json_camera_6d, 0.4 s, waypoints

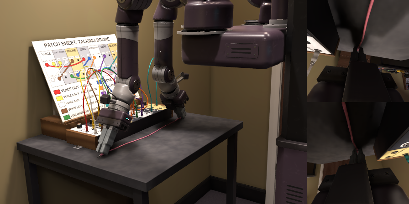R 112 48 1417, 35 67 66, -81 -14 57, 6. L -151 143 1069, -32 91 -26, 81 12 -57, 6. Base. Camera 409, -3 -97 -24
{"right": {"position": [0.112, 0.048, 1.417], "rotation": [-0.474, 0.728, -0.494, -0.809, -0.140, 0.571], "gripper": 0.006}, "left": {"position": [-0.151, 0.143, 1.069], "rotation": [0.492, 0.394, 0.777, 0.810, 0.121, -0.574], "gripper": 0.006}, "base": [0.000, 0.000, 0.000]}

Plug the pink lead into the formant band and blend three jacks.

{"right": {"position": [0.130, -0.013, 1.430], "rotation": [-0.580, 0.355, -0.733, -0.807, -0.123, 0.578], "gripper": 0.000}, "left": {"position": [-0.133, 0.080, 1.085], "rotation": [0.586, -0.049, 0.809, 0.809, 0.102, -0.579], "gripper": 0.000}, "base": [0.000, 0.000, 0.000]}
